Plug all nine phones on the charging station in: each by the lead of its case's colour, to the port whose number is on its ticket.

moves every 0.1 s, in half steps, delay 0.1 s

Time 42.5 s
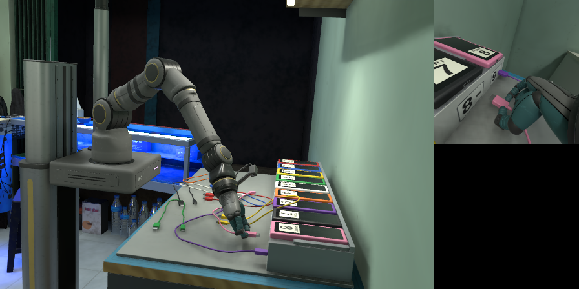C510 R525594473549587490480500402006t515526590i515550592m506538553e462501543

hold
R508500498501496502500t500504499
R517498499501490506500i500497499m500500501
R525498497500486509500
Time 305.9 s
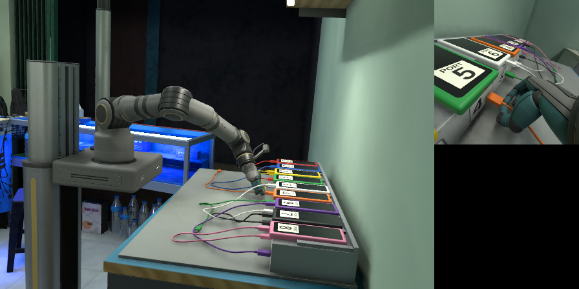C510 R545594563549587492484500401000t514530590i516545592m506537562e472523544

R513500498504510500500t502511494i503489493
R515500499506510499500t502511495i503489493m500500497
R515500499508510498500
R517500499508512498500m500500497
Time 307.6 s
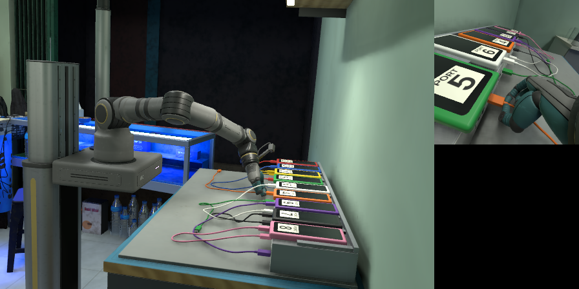C510 R546595563549587492470508405000t513532589i516546591m506537555e474526545

R486486504t501487503i498512500
R470472503500502500500t502487503i499510500
R454446495500508500500t501495500i500504500
R448426483500520500500t500500499i500500501
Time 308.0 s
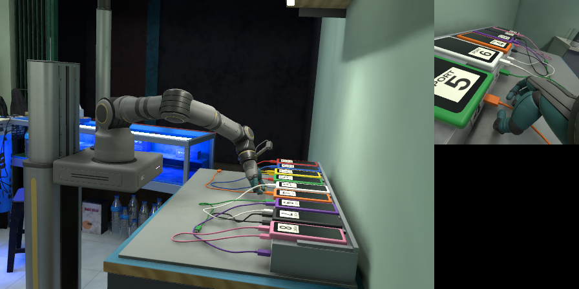C510 R542591564549587491468509405016t514519591i514559591m505537562e471522543

R445420458499536503500
R445430435497552504500i500499500e472438498
R439452414495564504500e473430508
R436472402495570503500e474436510
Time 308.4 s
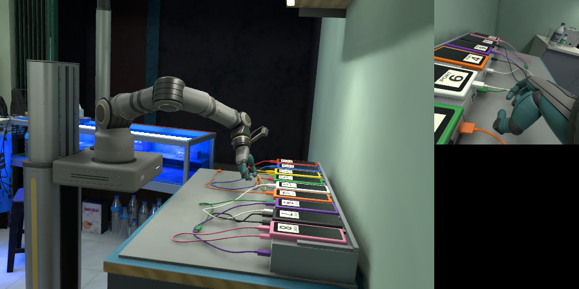C510 R532578554544587478444507417014t514521590i514558592m505537562e466512542

R433488395496572502500e475452503
R432496393497570504500e475474490
R432498393497570504500e477480489
R432500393498570505500e480490485
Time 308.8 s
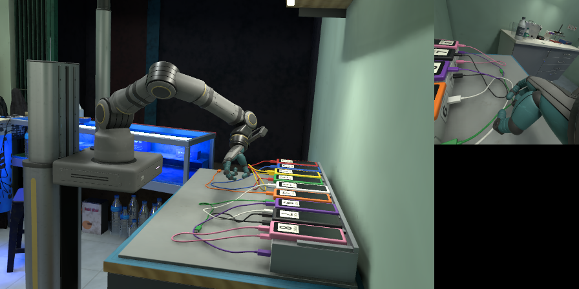C510 R520577535529587460415505448014t514521590i514558591m505537562e461506541

R432498393497570504500e481496483
R432500393498568505500e484500485
R433506395498568505500e487510482
R434518398500566504500
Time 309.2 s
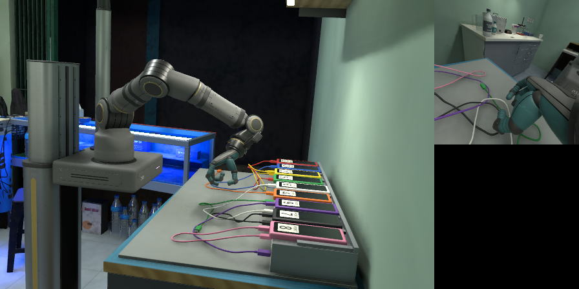C510 R507577516508587451401502488014t514521590i514558591m505537562e458505538

R441538408499560503500
R450556422499548503500
R464564442499530503500
R475558461
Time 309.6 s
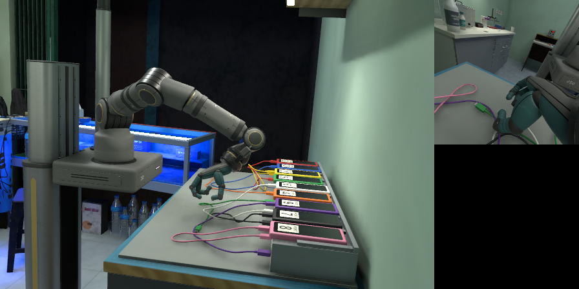C510 R497586501490587451402500519014t514521590i514558591m505537562e458513533

R486538480500504500500
hold
hold
hold
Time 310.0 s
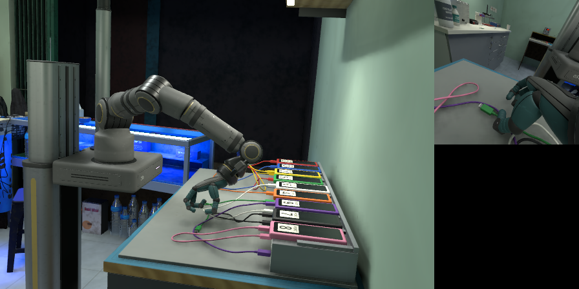C510 R495591498489587451402500521014t514521590i514558591m505537562e458516532

R500512478498502496500t500502500i500498500
R501524460497504495500
R501534455
R502534471t500501499i500498499
R500528487499502498500t501504498i501495498m500500498
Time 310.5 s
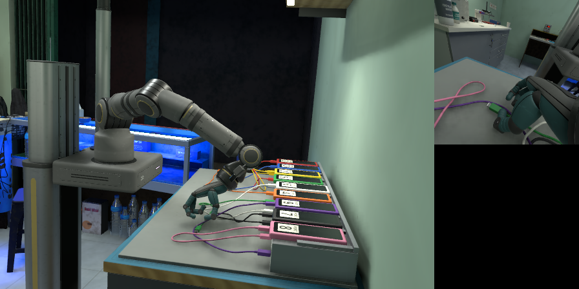C510 R495595492490587451403502523011t514522590i514556591m505537562e459521531

R502518495t500499500i500499500m501500500
R504508498t500499501i500501501m500500501
R506502499m500500501
R508500498
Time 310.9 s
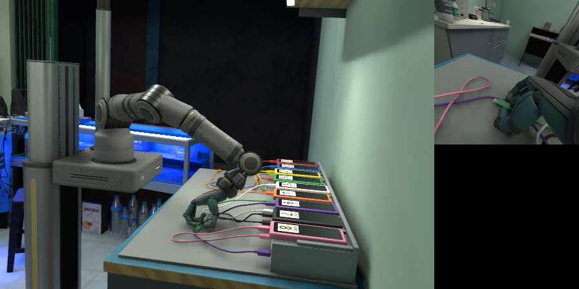C510 R496598491490586451403503524010t514523590i515555591m505536562e460523531

R510500498
R508504498
R506506499
R504506500
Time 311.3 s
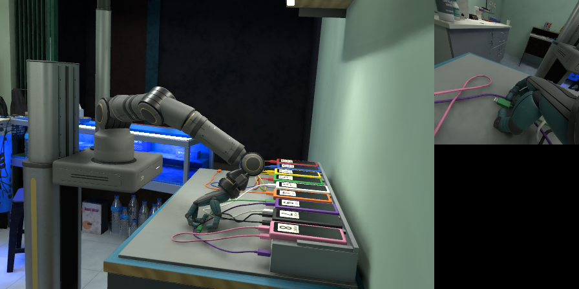C510 R497598491490586451403503524011t514523590i515556592m505536562e461524531

R502506499
hold
hold
Ri499500500
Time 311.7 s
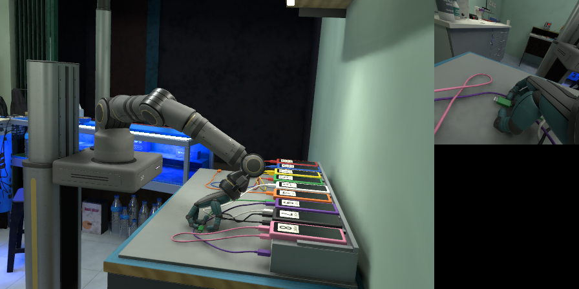C510 R497599491490586450403503524011t514523590i514556591m505536562e461525531

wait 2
Rt500505500i500496501
hold
R503500501i500495500
Ri501494500
Rt500501500
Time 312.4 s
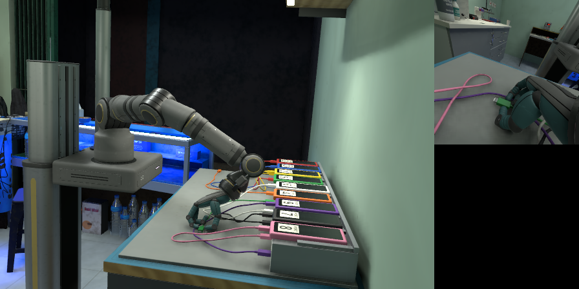C510 R497599491490586450403503524005t514527591i515553592m505536562e462525531

Rt500501500i501494500
Rt500499500i500498499
Rt501503498i501494497m500500499
Rt501507496i501491495m500500497
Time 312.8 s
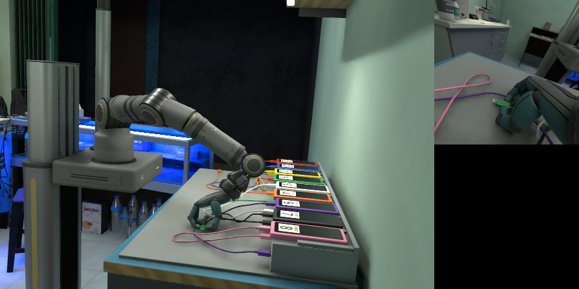C510 R498599491490586451403503524004t514527591i515550592m505536562e462525532

Rt501508496
Rt501507497m500500497
Rm500500497
R500492500i502491496
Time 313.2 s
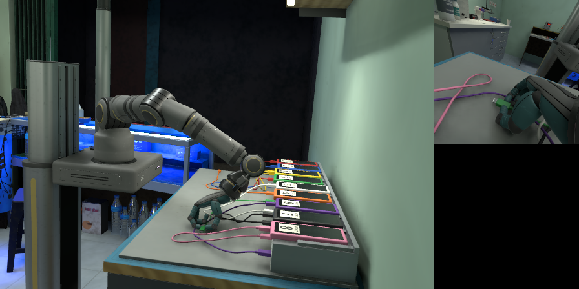C510 R498599491490586451403503524002t515528590i515549592m505537558e462525531

R500478500m500500497
R499462498t501506497i502492496
R499452498t500504498i500495497m500500498
R497456499t500503499i500496498m500501498
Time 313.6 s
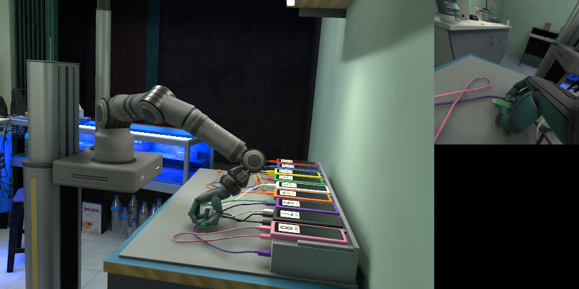C510 R498594491491586451403503524002t515528590i516548592m505537555e460522531

hold
R500488500m500501500
hold
hold
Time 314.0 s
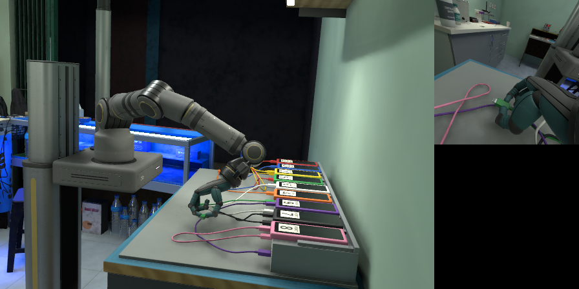C510 R497590491490586451403503524003t515527590i516548592m505538554e460519532

hold
R499478503
R498454510500496500500
R504430531500486500500
R511424557501472502500e476430514
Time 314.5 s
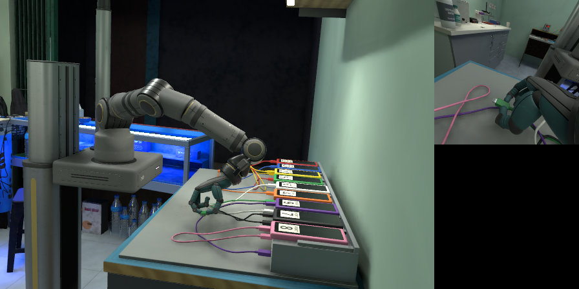C510 R497586492491586450403503522003t515527590i516548592m505538554e458514532

R521438587501454502500e477426522
R531458607499438503500t500504498e483432530
R541482620499430503500t500505498i500495497
R549496623501426502500t501506498i501494497m500500499
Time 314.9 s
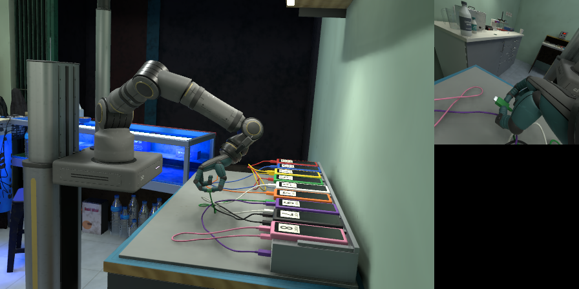C510 R502576507505586450400502493003t515527590i516548592m505538554e455502537

R553508621501426502500i501493496
R555512620501426502500t501507497
R555514620501426502500t501508496i502492495m500500499e522490532
R556514619501426502500e523496529
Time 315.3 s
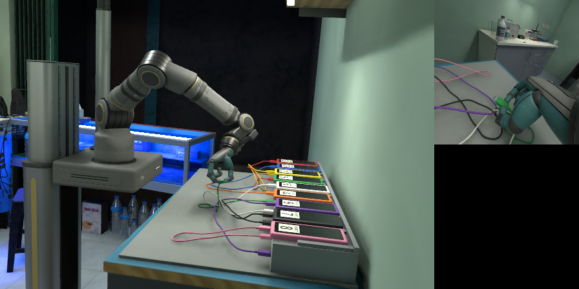C510 R512577529526586456413501450003t515527590i515548592m505538554e458498544

R556514619500426500500e525500530
R556514618500426500500e526500532
R556514618500426500500e526502532
R558514614500428500500e526506532
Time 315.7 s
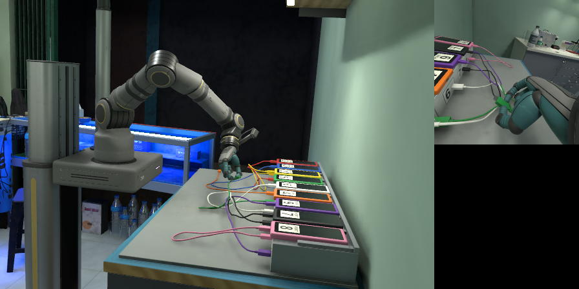C510 R522579550542586472445500417003t515528590i517548592m505538553e463498549

R568514601500438500500e532516531
R576512581500452500500t501507497i500493496e536526529
R578510547500472500500t501508497i500492496
R567506519
